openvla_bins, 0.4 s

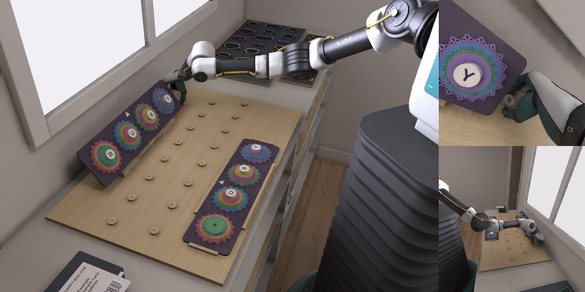R -161 -163 1404, -5 79 62, -89 -32 34, 38, tips 15 20 124, 24 73 126, 6 73 125, -10 40 66, -22 39 60. Base. Camera 756, 2 -79 -61

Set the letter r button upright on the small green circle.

128 128 128 128 128 128 64 128 134 128 128 121 128 128 122 128 128 128 128 128 128 128 128 128 128
